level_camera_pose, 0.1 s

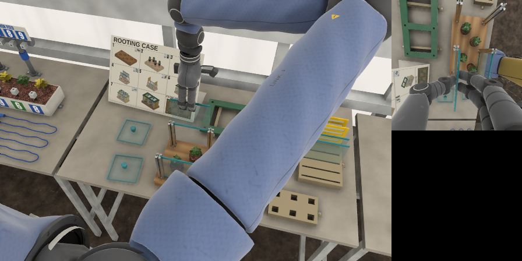R -26 804 740, -2 100 -6, -23 -6 -97, 0, tips 0 -11 176, 15 10 177, -15 9 178. Base. Camera 1111, -1 79 61, 100 1 0
R493701435498600494477494403000t500500500i500500500m500500500 B500500500

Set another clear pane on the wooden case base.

R493705435t500522489i500483492m500482492
